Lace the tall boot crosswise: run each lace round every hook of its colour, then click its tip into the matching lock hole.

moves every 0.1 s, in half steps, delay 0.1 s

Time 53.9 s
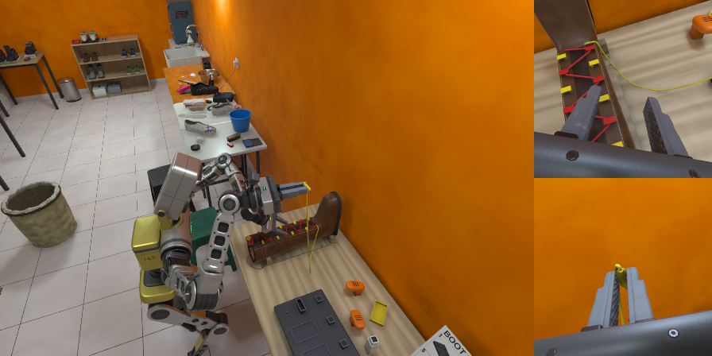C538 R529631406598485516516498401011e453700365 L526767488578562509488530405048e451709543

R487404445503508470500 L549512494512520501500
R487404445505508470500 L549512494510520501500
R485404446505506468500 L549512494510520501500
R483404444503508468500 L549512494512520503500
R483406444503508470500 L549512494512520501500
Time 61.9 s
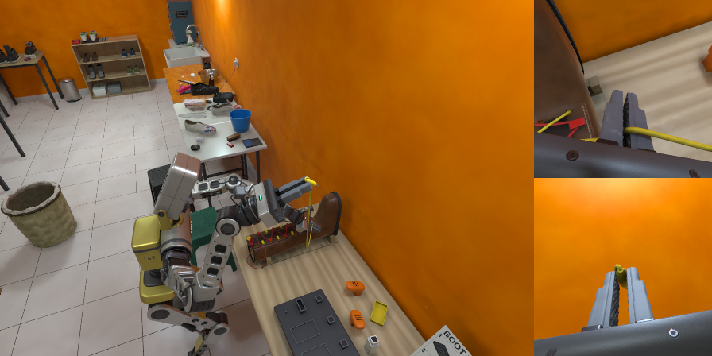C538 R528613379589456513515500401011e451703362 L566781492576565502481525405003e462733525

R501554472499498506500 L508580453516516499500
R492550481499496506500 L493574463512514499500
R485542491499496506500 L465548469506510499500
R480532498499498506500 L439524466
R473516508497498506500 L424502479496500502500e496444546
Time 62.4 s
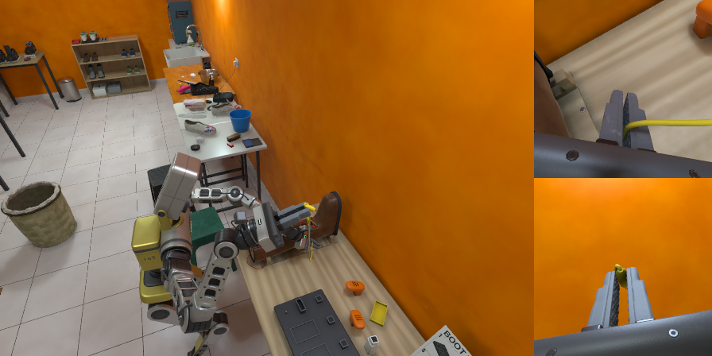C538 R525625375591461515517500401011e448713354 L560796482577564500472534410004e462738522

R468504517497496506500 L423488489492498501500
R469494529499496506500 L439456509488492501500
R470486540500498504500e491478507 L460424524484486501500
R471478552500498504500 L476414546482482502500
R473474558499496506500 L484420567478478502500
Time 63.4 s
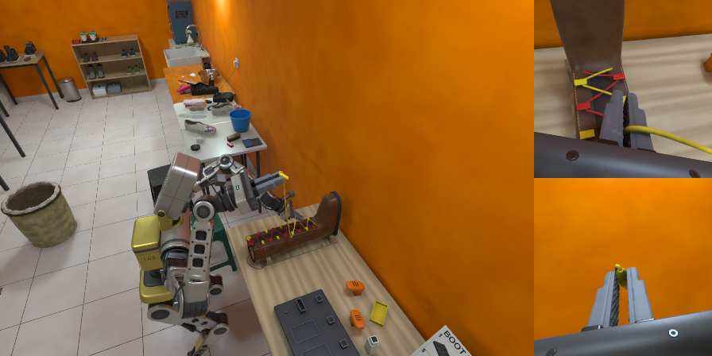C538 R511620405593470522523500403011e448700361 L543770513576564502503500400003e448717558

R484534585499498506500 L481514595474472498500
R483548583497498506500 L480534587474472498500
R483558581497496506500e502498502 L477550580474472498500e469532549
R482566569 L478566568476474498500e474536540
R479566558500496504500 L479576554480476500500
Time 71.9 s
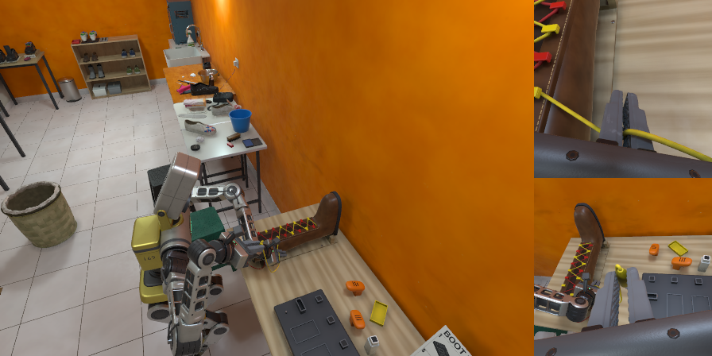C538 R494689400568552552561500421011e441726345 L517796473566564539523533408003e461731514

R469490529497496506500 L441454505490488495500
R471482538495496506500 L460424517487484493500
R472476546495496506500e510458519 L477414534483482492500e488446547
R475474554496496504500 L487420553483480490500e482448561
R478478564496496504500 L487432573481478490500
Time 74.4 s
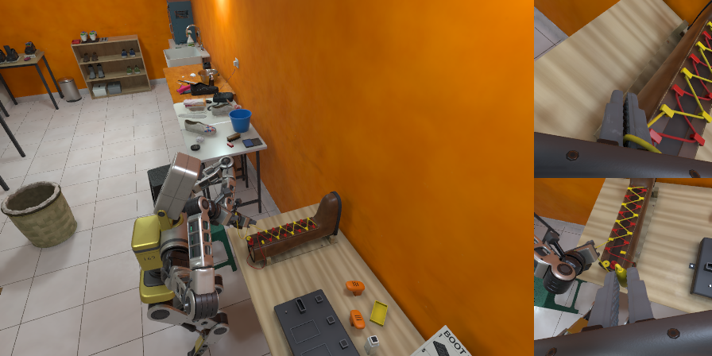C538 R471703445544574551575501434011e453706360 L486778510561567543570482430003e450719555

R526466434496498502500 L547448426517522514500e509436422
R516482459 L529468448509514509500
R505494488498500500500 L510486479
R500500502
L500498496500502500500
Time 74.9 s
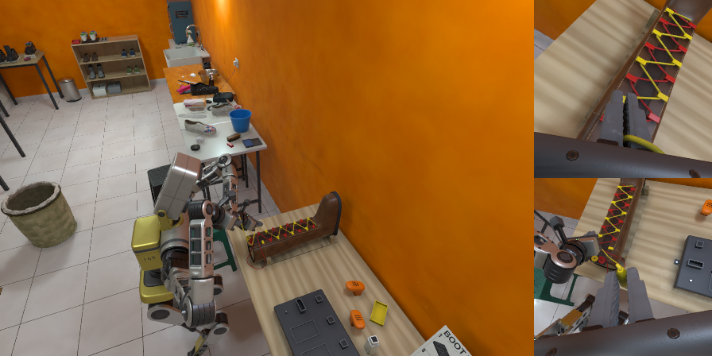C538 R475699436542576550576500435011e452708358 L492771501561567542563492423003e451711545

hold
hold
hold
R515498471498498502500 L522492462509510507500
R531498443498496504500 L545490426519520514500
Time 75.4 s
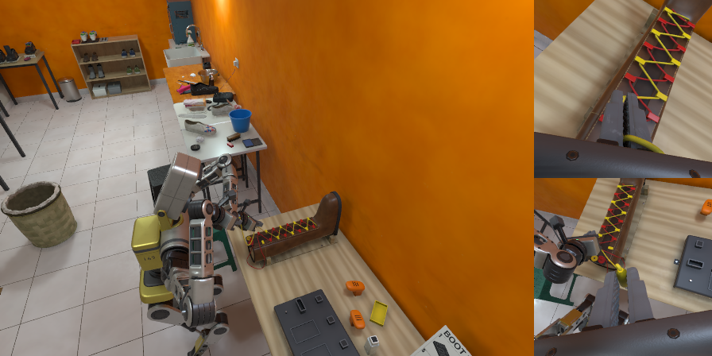C538 R476698434542576549577500436011e451710357 L494771498561567542561495421003e452711542

R538508433498496504500 L552502410523526516500
R533520441496496502500e486530477 L548516414521526516500
R529534448494498501500 L539532421521526516500
R524544452496498504500 L533548425519524514500
R518550459496496504500 L528564432517522512500
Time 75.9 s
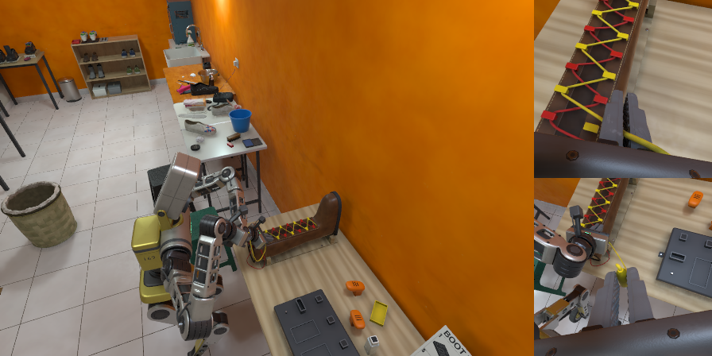C538 R485705418538579548579500438011e448719351 L507778476560568543540520411003e458717519

R509550467496496504500 L521574444515520511500
R498548476496498504500 L506578460511516511500
R491546483496498504500 L490574473509512509500
R485538493496496502500 L462550478506508505500e505538486
R478528498496496502500 L436522478e504526498
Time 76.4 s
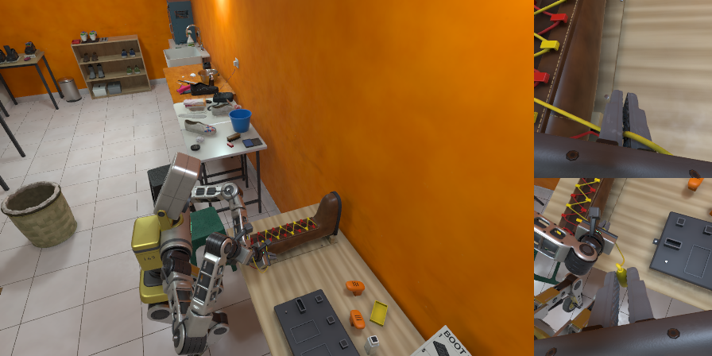C538 R484718412534582546581500441011e443728346 L506796467560568542527533409004e460729508

R472516503 L421502485496498500500e500504498
R469504509498498504500 L422486493492494497500e496482498
R471492513498496504500 L441452507490488495500e493458511
R474484518496496502500 L462422521488484495500
R476480518498498502500 L476416538485482493500
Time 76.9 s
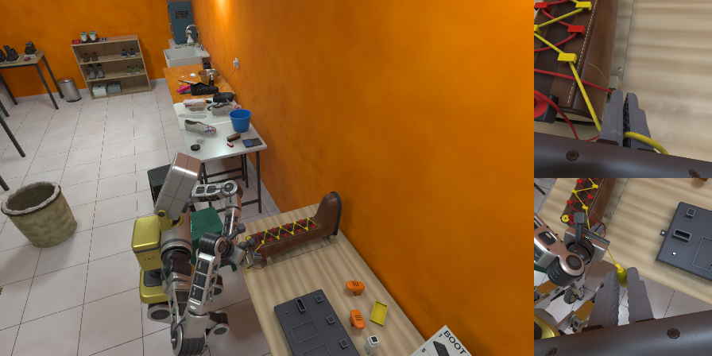C538 R477719415531584545582500443011e444727346 L490787468560569541534525409003e459723513

R480476520498498502500 L485422555483482490500e479428560
R491482533500502500500 L487434575485480493500e469420572
R503492553502508498500 L486450591484482495500e470446592
R511500573504512498500 L483474599484488497500e470474608
R512504585504514496500 L479492601486494497500
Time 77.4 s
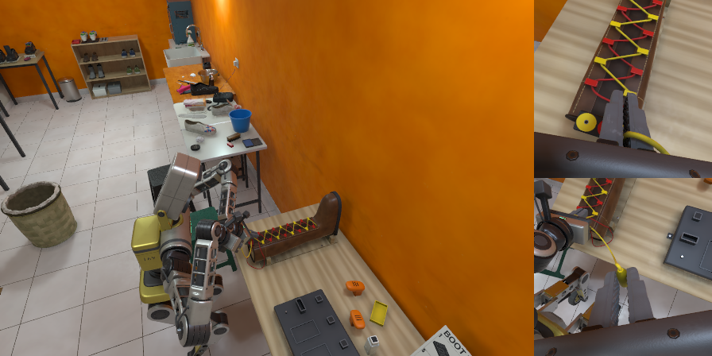C538 R475715427533584544580500439011e449719352 L486772490558571539548508413003e452708536

R514512594507516493500e527458535 L475506596488498499500
R515524598511520491500e525460536 L474518590486502501500
R515534598513522489500e528462543 L474536584481506506500
R517542598513522487500 L475550578477508510500e435558625
R516550594513522485500 L480556566475510510500
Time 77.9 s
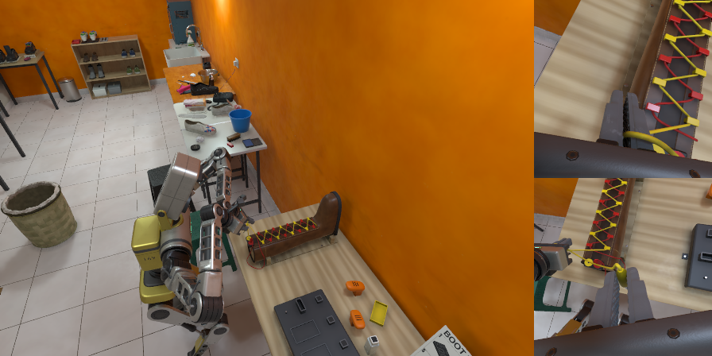C538 R480723454548576543567500425011e458707364 L480780514557578524546494411004e438715568

R512558587514522483500 L485556555475514508500
R509568579514522481500 L490544541475510508500
R504576573514518479500 L493534534473506510500
R496582564514514481500 L495524532471506507500
R489586557511510485500e536482608 L497516532472508503500
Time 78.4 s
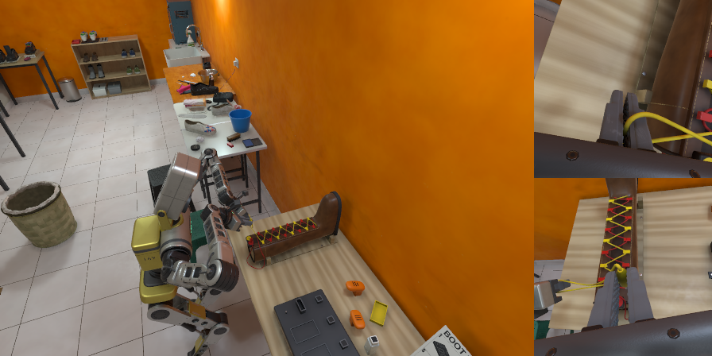C538 R482742476568561541552500414011e469699386 L478790524552585499540474412004e417729588

R485584555509508487500e535492620 L497512532476508502500
R485578553507504487500e533508623 L497508530478506500532
R488568543507502489500e525520607 L498502518482504498500
R489558531505502492500e519524584 L499492506490502497500
R496560520502500496500e516530566 L494470501496504500500
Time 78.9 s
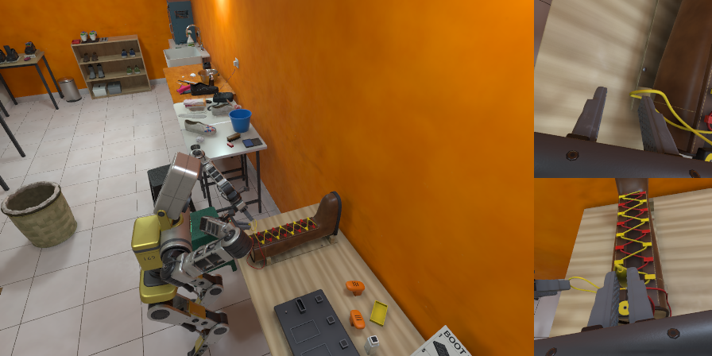C538 R478763488576550542548500412011e476701416 L477791530552583481535459416036e401735594

R501562512e516534550 L488450505502508502500
R501550506 L483440513507508509500
R500534502 L484442517511506515500
R500518500 L491464511
hold
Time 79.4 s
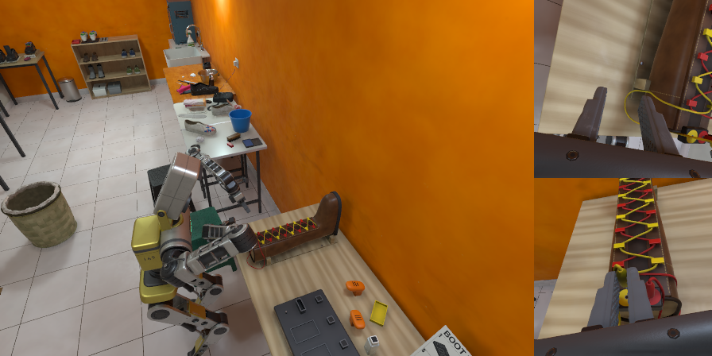C538 R478775490576550542549500413011e480708425 L474778533545587483533465412036e398730594

L500500502500500502500
hold
hold
hold
R496510502
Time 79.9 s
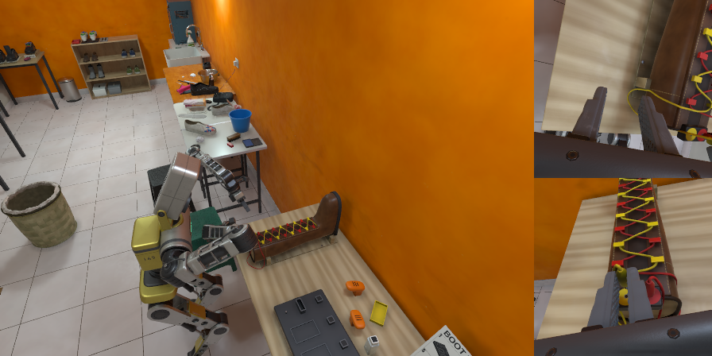C538 R478775490576550542549500413011e480708424 L473778533545588483534466412036e398730594

R494522503
R496522504
R498516502
R500512500
R500512500
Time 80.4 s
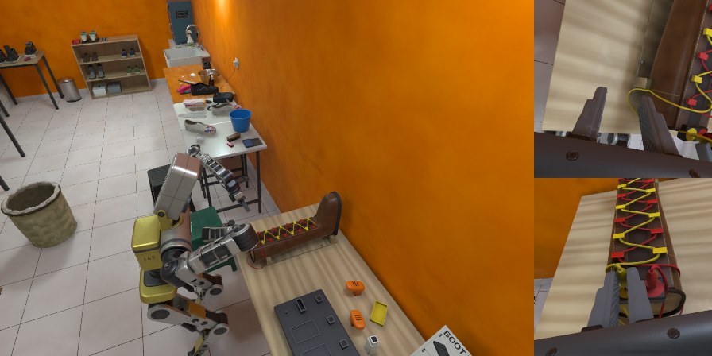C538 R477779491576550542549500413011e481712428 L473778533545588483534466412036e398730594

hold
hold
hold
R500514498
R500520498e499506510
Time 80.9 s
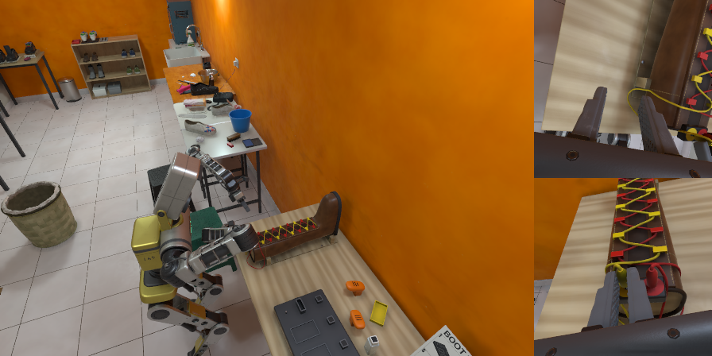C538 R477780491576549542549500413011e481713429 L473778533545588483534466412036e398730594

R500522500
R500526500
R500528498
R500530498
hold
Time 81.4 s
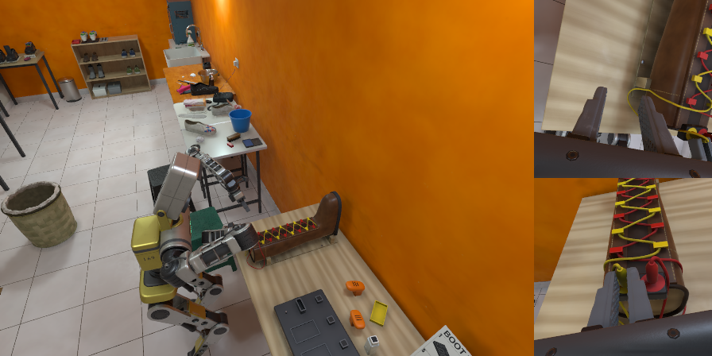C538 R477782491577547543549500413011e481714432 L473778533545588483534466412036e398730594

L502500500
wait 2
R500510498
R498502498
R498500498
hold
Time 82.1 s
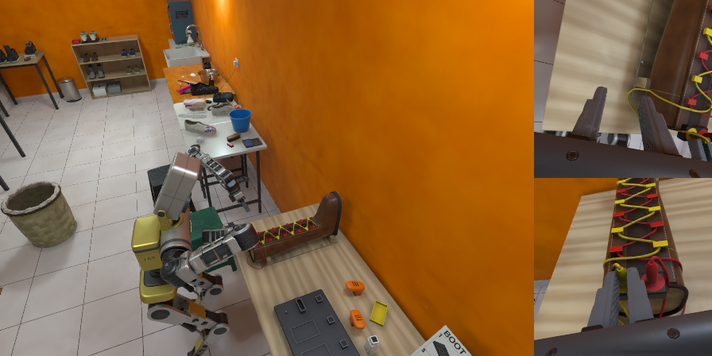C538 R477782491576549542549500413011e481714430 L474778533545588483534466412036e398730594

hold
hold
R500498498500500500510
R502498498500500500508
hold
R500498498
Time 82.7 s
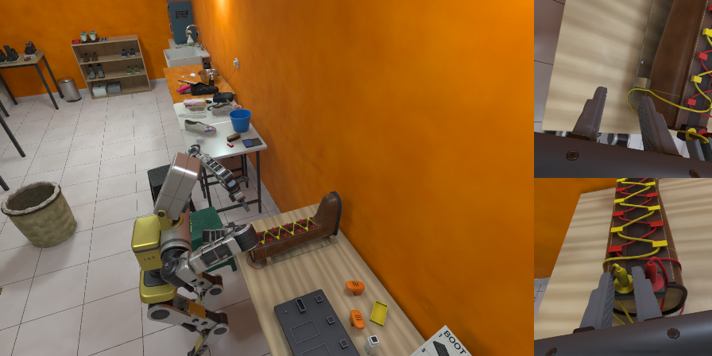C538 R477782491576550542549500413019e481714430 L474778533545588483534466412036e398730594

R494490497
R488476495
R484458495e489470487
R488444495500500500540e484460476
R509430495500502500540e484456450
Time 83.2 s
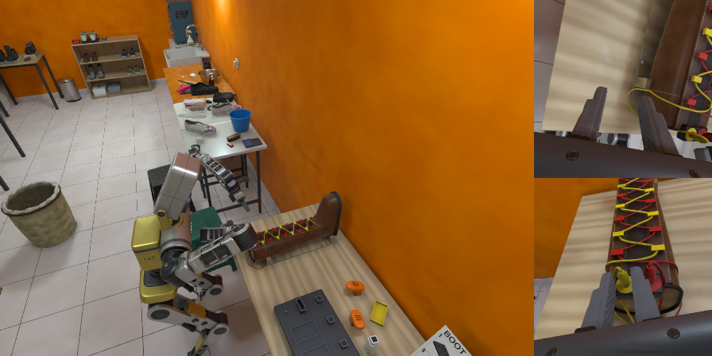C538 R475775489576549542549500413019e479707426 L474778533545588483534466412036e398730594

R529426493500502500540e484460430
R545428486502504496523
R554434477503508494500
R559438473503510494500
R559440473503508494500
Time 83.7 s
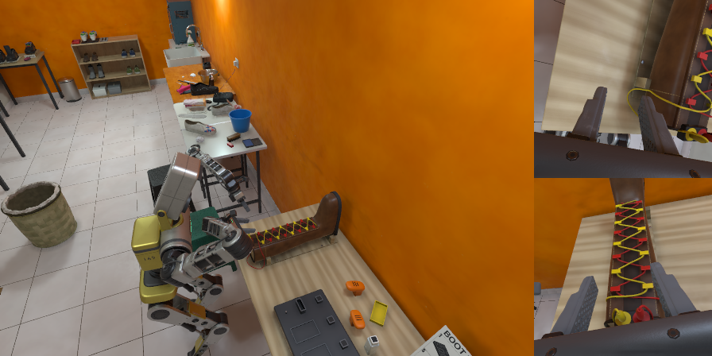C538 R485756485579547539544500410076e475700406 L474778533545588483534466412036e398730594

R548450478503506494500e485492444
R533466485502504496500e487492465
R517482493
hold
hold
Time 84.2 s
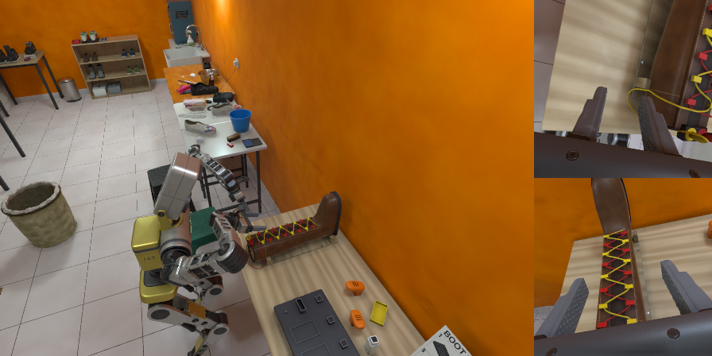C538 R494746481582544537541500409080e473699397 L474778533545588483534466412036e398730594

hold
hold
hold
R500502500
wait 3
R500506500501506506460
R498510500501512512460
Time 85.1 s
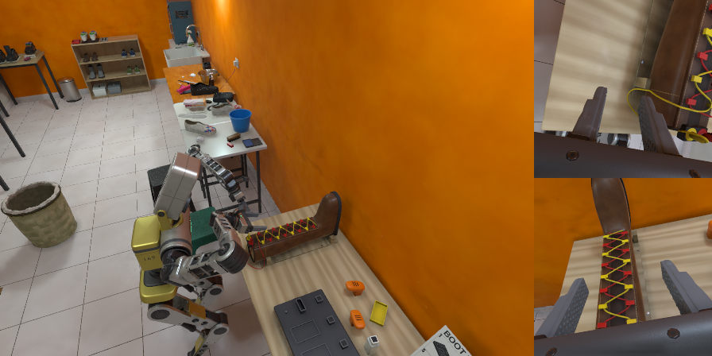C538 R494747481582545535539501408072e473699397 L473778533545588483534466412036e398730594

R494516501502516518460
R492520501504520524474
R490522499504522526500
R490522501504522526500
R490522501504522526500
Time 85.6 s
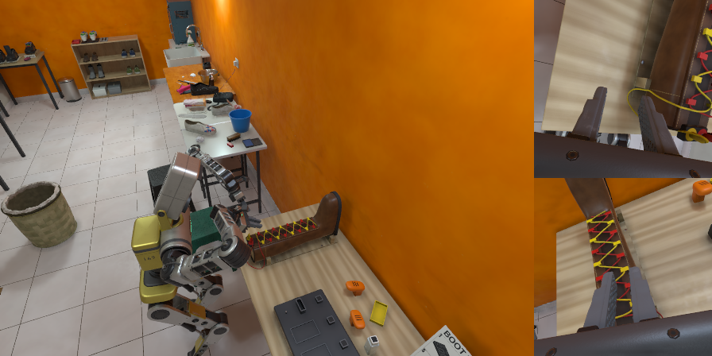C538 R492752481575562522520510403016e475700404 L473778533545588483534466412036e398730594

R490520501503524528500
R490520501503524528500e505504516
R490522501504522526500e505506514
R490522501504522526500e507510513
R488520501504522526500
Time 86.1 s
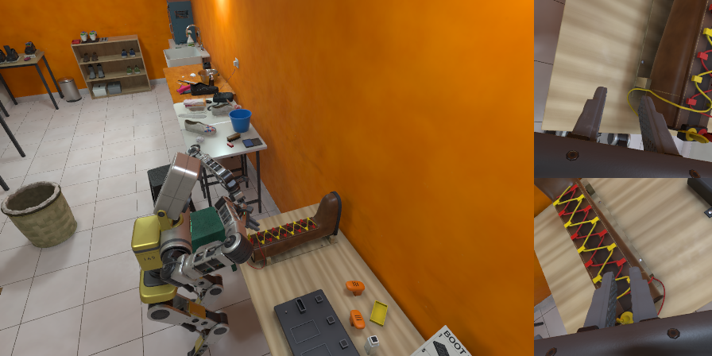C538 R489758481560579509494516401016e477702408 L473778533545588483534466412036e398730594

R488520501504522526500
R488520503504522526500
R490520503504522526500
R488520503504522526500
R488518503504524526500
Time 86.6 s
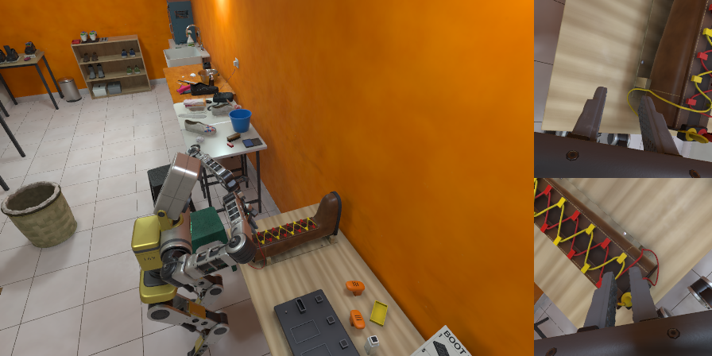C538 R486763482539592502469515406016e479706411 L474778533545588483534466412036e398730594

R488518503504524526500
R488518503504522526500
R488518503504522526500
R488514503504522526500
R490510503504522526500
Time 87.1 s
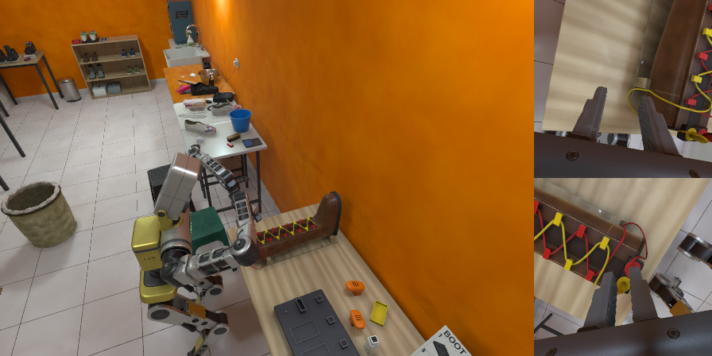C538 R482768483514599499446506416016e482712412 L474778533545588483534466412036e398730594

R490514503504518522500
R492518503502514518500
R494526503501508510500
R496534504
R498532502
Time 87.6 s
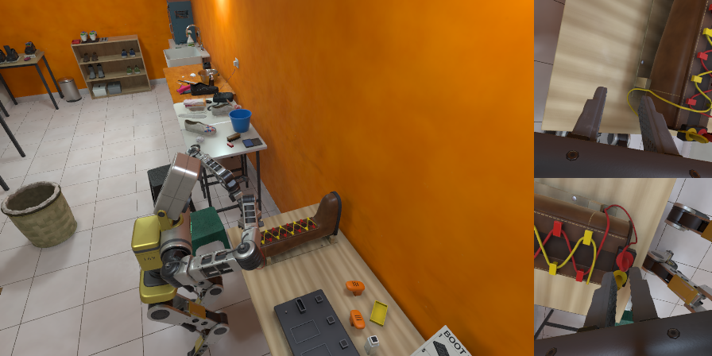C538 R480774484500600500437500422016e484717412 L474778533545588483534466412036e398730594

R500522500
hold
hold
R500500500
hold
R500500500500500500484
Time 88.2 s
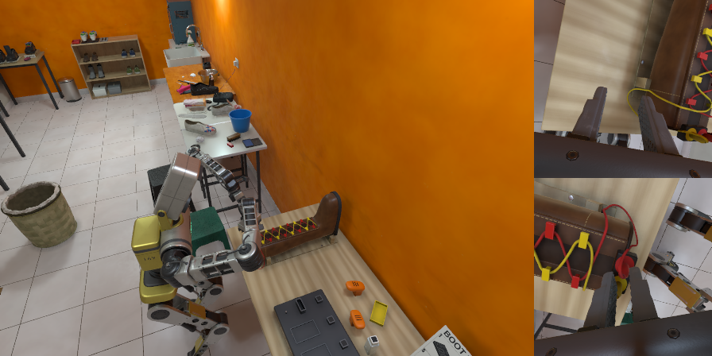C538 R480777484500600500437500422016e485718412 L474778533545588483534466412036e398730594

hold
hold
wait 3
R500506500
R500514500
R500520500
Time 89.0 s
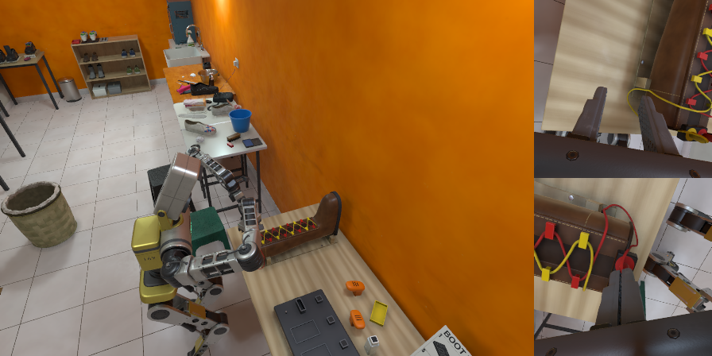C538 R480778484500600500437500422001e485719412 L473778533545588483534466412036e398730594

R500528500
R500534498
R500538498
R502502500500500500500
hold
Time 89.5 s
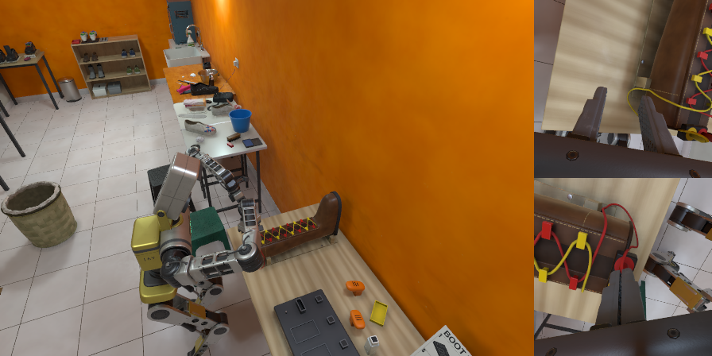C538 R480779484500600500437501422001e485719412 L473778533545588483534466412036e398730594

hold
hold
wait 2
R502500502
R502498502500500502500
hold
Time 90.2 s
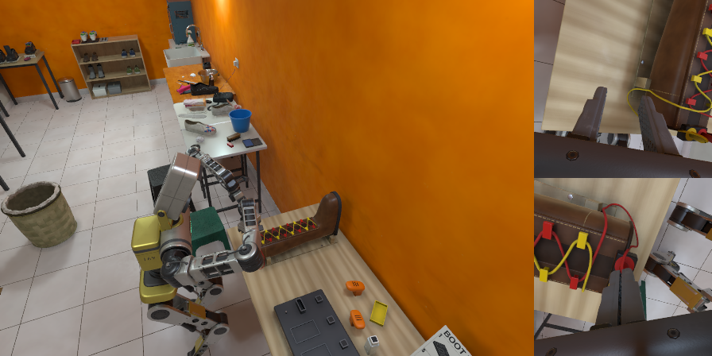C538 R480778484500600500437500422001e485719412 L473778533545588483534466412036e398730594

hold
R500500502500500500515
R500502502
R500502500
R500498498
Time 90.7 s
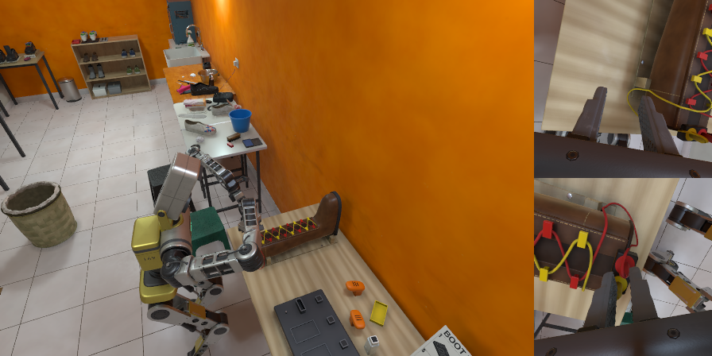C538 R480778484499600500437500422016e485719412 L474778533545588483534466412036e398730594

R500484500
R500468500500500498540
R502452496498498498540
R503440490496496496525
R505438484493488489500
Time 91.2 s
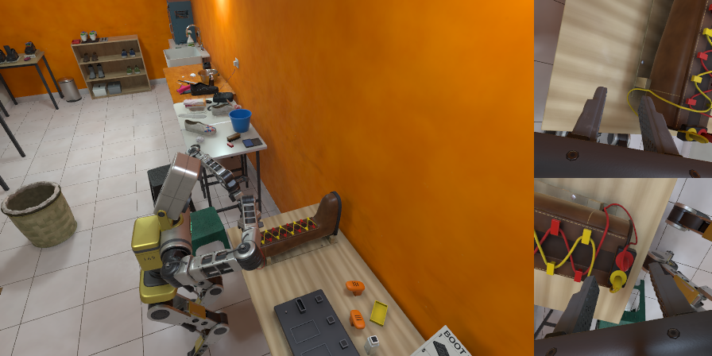C538 R480770484501600499438500422069e483714412 L474778533545588483534466412036e398730594

R510442479488478481500
R510438475486474479500
R510436475488476479500
R510448479489482483500
R507464485491486489500
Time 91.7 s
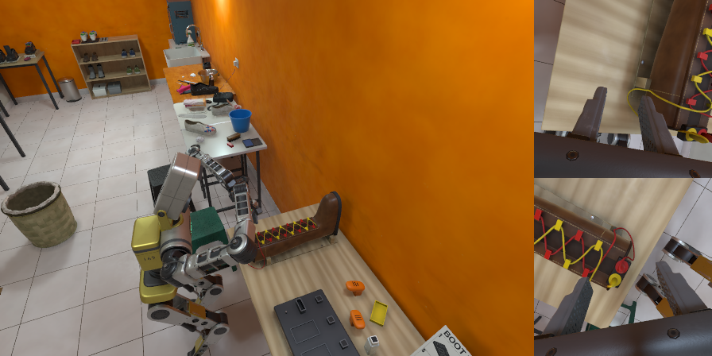C538 R483753478519598491455501411071e478704411 L473778533545588483534466412036e398730594

R503482492497492494500
R500494498
hold
hold
hold
